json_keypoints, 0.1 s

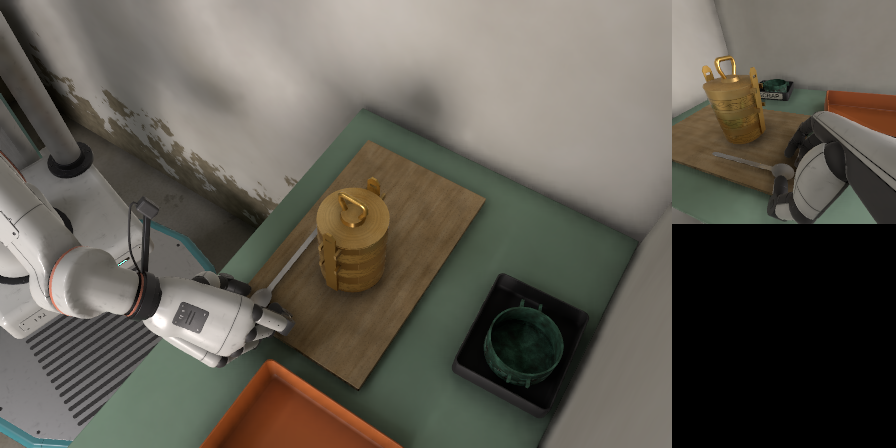R 489 239 20, -15 57 -81, 97 26 0, 21, tips 24 37 154, 24 97 156, 9 62 104, -14 57 93, -30 55 84. Base. Camera 902 65 908, -42 33 -84, 65 76 -3
{"arm": {"points": [507.2, 171.0, 116.7, 469.1, 233.6, 19.5, 508.9, 244.4, 19.5], "thumb": [23.7, 37.1, 154.2], "index": [24.2, 97.0, 156.0], "middle": [8.9, 62.1, 103.7], "ring": [-14.0, 57.1, 92.7], "little": [-30.0, 55.5, 83.6]}, "base": [0.0, 0.0, 0.000]}

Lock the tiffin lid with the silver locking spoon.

{"arm": {"points": [506.6, 173.3, 109.1, 469.1, 236.0, 11.8, 507.6, 246.4, 11.8], "thumb": [23.7, 36.1, 154.2], "index": [24.2, 97.0, 157.0], "middle": [8.9, 62.1, 105.7], "ring": [-14.0, 57.1, 93.7], "little": [-30.0, 55.5, 84.6]}, "base": [0.1, 0.0, 0.000]}
